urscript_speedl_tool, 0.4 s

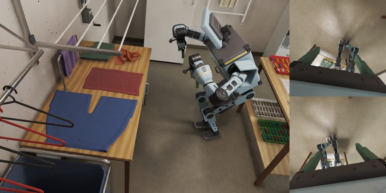R 387 1083 1721, 20 98 3, -16 0 99, 110. L 448 1087 1341, 20 98 3, -17 1 99, 110. Base. Camera 1994, 4 69 73, 100 -6 0

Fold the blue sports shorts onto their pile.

speedl(in_tool([0.000, 0.000, 0.000, 0.00, 0.00, 0.00]), a=5) # right
rq_move(0) # right
speedl(in_tool([0.000, 0.000, 0.000, 0.00, 0.00, 0.00]), a=5) # left
rq_move(0) # left
set_base([0.108, 0.160, -0.075])
